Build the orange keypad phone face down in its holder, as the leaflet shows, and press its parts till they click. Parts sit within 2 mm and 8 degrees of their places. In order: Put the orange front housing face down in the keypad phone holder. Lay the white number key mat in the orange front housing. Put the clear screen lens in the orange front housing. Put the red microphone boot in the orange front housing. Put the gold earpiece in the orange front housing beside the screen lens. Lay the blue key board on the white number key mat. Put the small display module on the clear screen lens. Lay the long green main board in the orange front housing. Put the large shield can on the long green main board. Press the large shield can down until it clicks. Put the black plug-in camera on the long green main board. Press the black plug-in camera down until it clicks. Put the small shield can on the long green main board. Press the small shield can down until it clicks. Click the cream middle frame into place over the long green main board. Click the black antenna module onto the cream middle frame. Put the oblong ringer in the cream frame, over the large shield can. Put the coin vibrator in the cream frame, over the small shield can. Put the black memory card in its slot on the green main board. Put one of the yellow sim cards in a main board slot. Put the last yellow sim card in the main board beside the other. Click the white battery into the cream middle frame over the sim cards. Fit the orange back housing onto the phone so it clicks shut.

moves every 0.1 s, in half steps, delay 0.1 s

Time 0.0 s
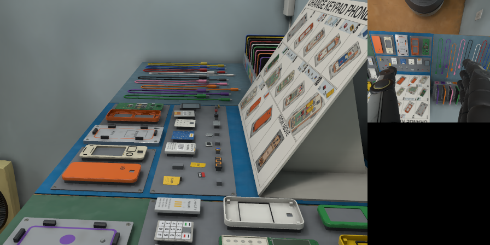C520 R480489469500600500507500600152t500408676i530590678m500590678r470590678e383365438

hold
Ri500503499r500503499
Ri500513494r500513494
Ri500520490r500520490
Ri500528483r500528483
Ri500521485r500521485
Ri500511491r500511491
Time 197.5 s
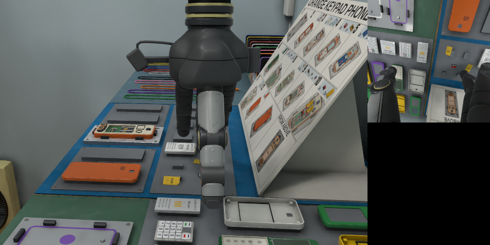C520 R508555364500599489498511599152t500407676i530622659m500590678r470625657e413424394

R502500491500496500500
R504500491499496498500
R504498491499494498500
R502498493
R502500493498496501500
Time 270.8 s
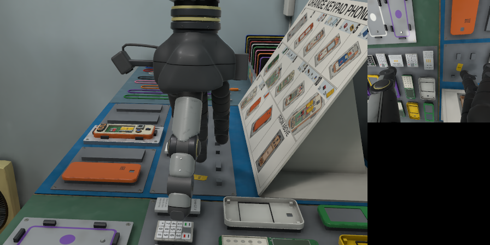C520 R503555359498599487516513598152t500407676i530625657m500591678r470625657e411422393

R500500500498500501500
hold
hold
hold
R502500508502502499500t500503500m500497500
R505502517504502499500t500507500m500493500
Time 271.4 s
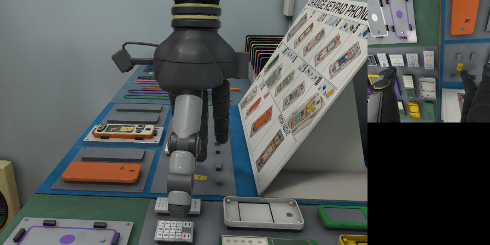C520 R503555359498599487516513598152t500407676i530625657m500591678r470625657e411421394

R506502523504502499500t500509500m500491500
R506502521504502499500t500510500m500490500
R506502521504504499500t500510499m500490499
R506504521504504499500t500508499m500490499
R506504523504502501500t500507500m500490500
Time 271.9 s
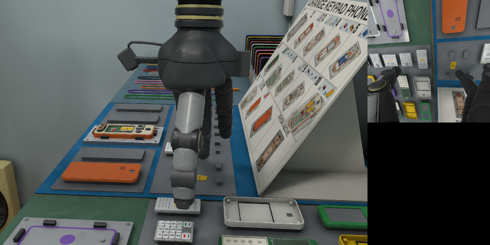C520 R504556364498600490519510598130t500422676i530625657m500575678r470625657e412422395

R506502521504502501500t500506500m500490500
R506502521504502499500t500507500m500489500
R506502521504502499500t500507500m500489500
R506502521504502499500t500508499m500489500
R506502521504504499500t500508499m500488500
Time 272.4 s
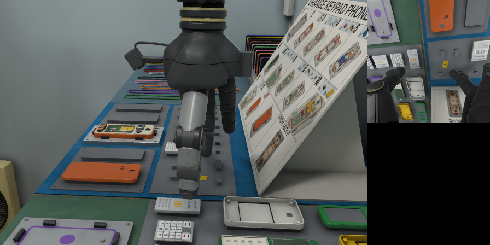C520 R505556369498600493521507598107t500430676i530625657m500560678r470625657e413422395

R504502522504504499500t500508500m500488499
R506502521504502499500t500509500m500488493
R506502521504502499500t500509500m500489488
R506504521506502498500t500510500m500490485
R506504521t500509500m500491489
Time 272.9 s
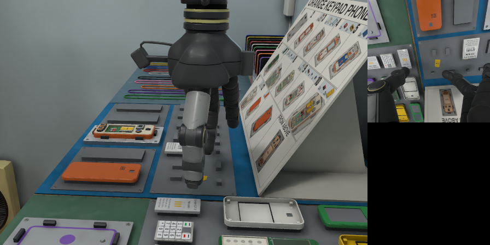C520 R507557375499600497524503597073t500443676i530625657m500539669r470625657e414423396

R505506519504502499500t500510496m500490494
R505510519504502499500t500510491m500490498
R504514515504502499500t500511486m500490499
R503518510t500510485m500490499
R502520506t500510490m500495500
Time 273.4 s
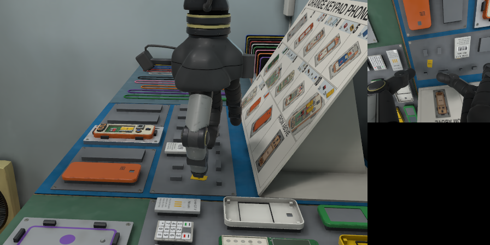C520 R508559380500600500525500597045t500458668i530625657m500526660r470625657e414424396

R501518502t500508495m500495500
R499512498t500507499
R499506498t500506500
Rt500505501
Rt500506500
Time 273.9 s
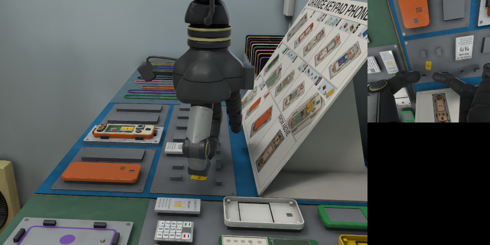C520 R509563380500600501525500597024t500471657i530625657m500518660r470625657e415427396

R498500501t500505500
Rt500505500
R500500500t500505500
Rt500501499m500497499r500499501
Rt500504497i500495504m500491496r500495505
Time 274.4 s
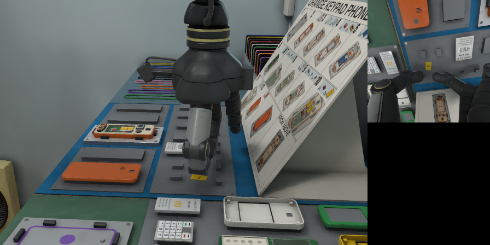C520 R508563380500600500525500597018t500477658i530625657m500518660r470625657e415427396

Rt500502500i500501500m500500501r500501500
Rt500503499i500498501m500497499r500498501
R500502500t500500501i500503498m500505502r500502498
R500510500t500500501r500503497
R500520500r500505496
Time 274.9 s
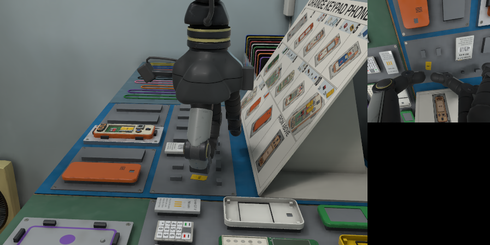C520 R509563380500600500525500597011t500480657i530623658m500514659r470620661e415427396

R500526500r500505496
R498526501r500503497
R498520501
R500512500
R500506500r500503497
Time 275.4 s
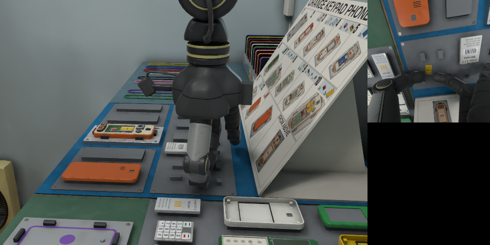C520 R508569380500600501525500597015t500480658i530624658m500518660r470623659e417431396

hold
hold
R500500500
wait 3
R500502500
R500504500
hold
R500504500
hold
hold
Rt500503500m500497500r500502498
Rt500504500m500496500
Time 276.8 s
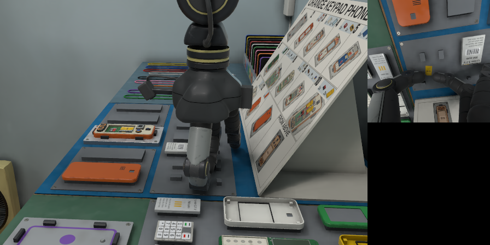C520 R508570380500600500525500597014t500481657i530624658m500517660r470622659e417431396

Rm500496500
Rt500500501i500499500m500499500r500502498
Ri500498502m500499500r500500499
Rt500501500i500498502r500499500
Ri500499501
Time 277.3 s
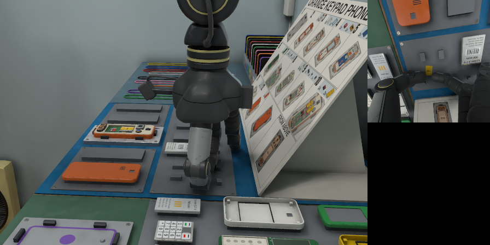C520 R509570380500600500525500597008t500483657i530621660m500514659r470619662e417431396

Rr500502498
Rr500502498
hold
Ri500499501
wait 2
R498500501
R498496501
R500488500r500504497
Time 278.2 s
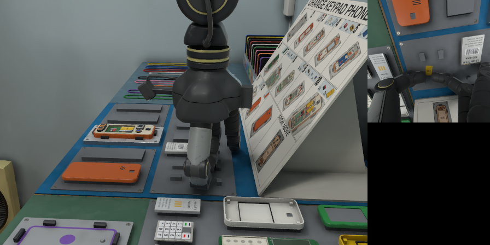C520 R508570380500600501525499597008t500483658i530620661m500515660r470616664e417431396

R498476501
R491462511499500498500i500501499r500505496
R480454524498498494500
R459466547497494488500
R443486565498490484500r500501499
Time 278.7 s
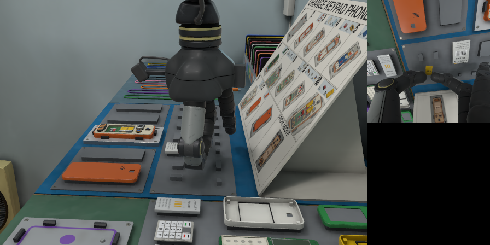C520 R504562385504600499523500597008t500483658i530619662m500515660r470620661e412419398

R432500577497488482500
R429500580497488480500
R425500583497488480500
R425498583497490482500
R430500579497490482500
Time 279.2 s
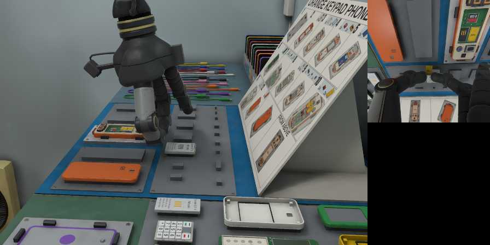C520 R488561403520598498514499599008t500483658i530619662m500515660r470619662e407401405

R434500576497490482500
R443504565498490486500
R456508550499492490500
R473514530500496494500
R489514511499498496500
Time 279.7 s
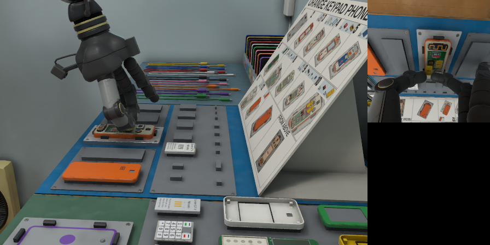C520 R474563420534594498507499600008t500483658i530619662m500515660r470619662e408390428

R499512502
R500508500
R499504498
R500502500
hold
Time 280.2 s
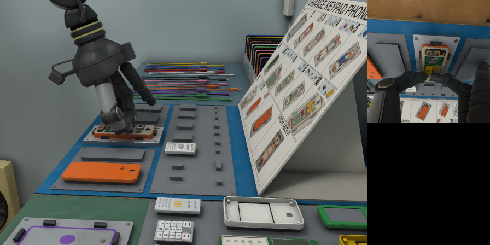C520 R473564420534594498506500600008t500483658i530619662m500515660r470619662e409391430

hold
hold
hold
hold
hold
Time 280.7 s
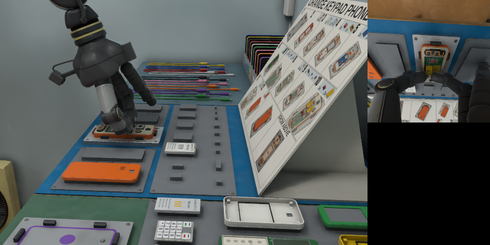C520 R473565420534594498506500600008t500483658i530619662m500515660r470619662e409391430

hold
hold
R499500498501500504500
R501498498502500508500
hold
hold
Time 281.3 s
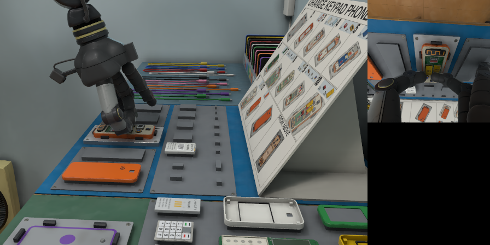C520 R474564420531595499506499600008t500483658i530619662m500515660r470619662e408391426

hold
hold
R499500496
R499500496
hold
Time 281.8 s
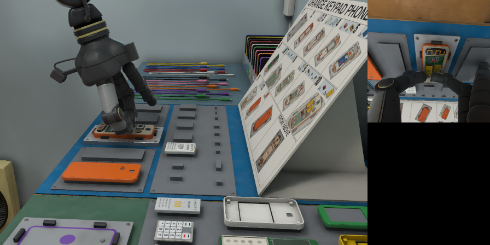C520 R473564419531595499506499600008t500483658i530619662m500515660r470619662e408391425

R501500502
hold
hold
hold
R500502500
R500504500
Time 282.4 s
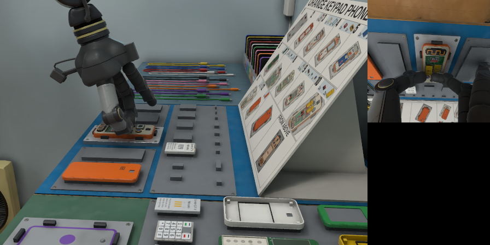C520 R473564420531595499506499600008t500483658i530619662m500515660r470619662e408391426

hold
hold
hold
hold
R498500501499500498500
R496500501499502496500
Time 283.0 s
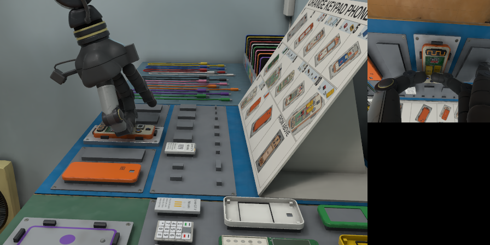C520 R474565420531595499506499600008t500483658i530619662m500515660r470619662e408392426

hold
R498498501
hold
hold
hold
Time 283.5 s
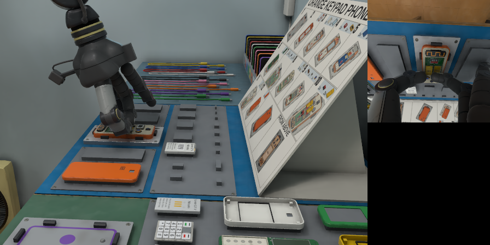C520 R473565420533594498507500600008t500483658i530619662m500515660r470619662e409391428

Ri500501499r500501499
Rt500499500i500501500m500501500r500501500
hold
Rt500498500i500501499m500502500r500501499
Rt500498500i500502498m500502500r500502498
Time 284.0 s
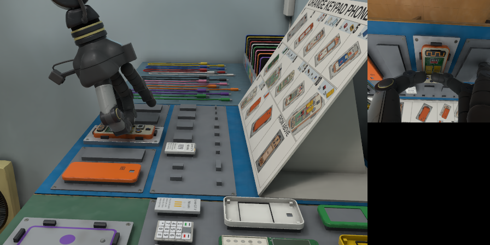C520 R473565420533595498507500600009t500483658i530618663m500515660r470618663e409391428

Rt500498500i500504497r500504497
Ri500504496r500505496
Ri500504497
R500498500r500502498
R500494500i500502498
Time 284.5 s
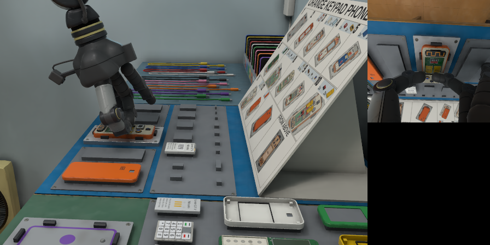C520 R473565420533595498507500600013t500481657i530623658m500517660r470624658e409391428

R500484500
R498476501r500503497
R499472498
R499472498
R500478500
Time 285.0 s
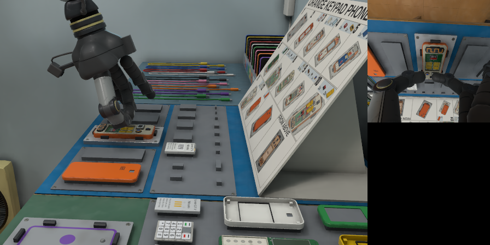C520 R473561420533594498507500600013t500481657i530624657m500517660r470622659e406388428

R501484502
hold
hold
hold
Rt500497503m500503503
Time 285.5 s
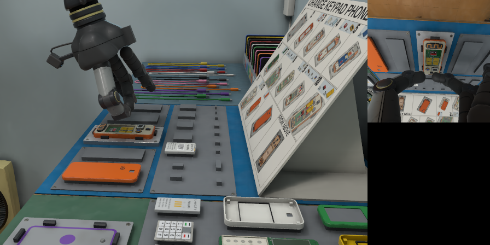C520 R473557420533594498507500600013t500481657i530624657m500517660r470622659e404386427

Rt500482515m500518514
Rt500458522m500545521
Rt500441516m500560515
Rt500445505m500553504
Rm500532497
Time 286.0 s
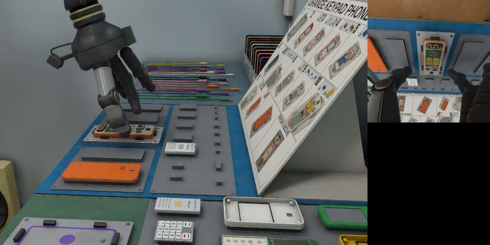C520 R473557420533594498507500600111t500435680i530624657m500569682r470622659e404386427

Rt500481496
hold
Rm500501499
R503500497501498502500t500502499m500497499r500503497
R514500490502500506500t500506499m500493499
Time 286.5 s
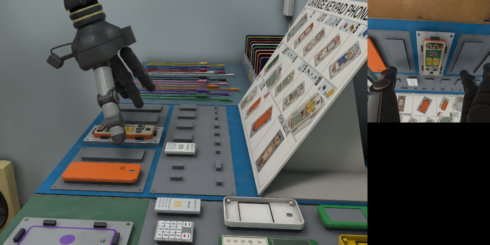C520 R473557420532595498506500600152t500409677i530624657m500589678r470622659e404386426

R523498485500500508500t500509500m500491500
R527498484500500508500t500510500m500490500r500503497
R525498485500500508500t500510500m500490500
R522500483500500508500t500508500m500490500
R525498485500500508500t500506499m500490499
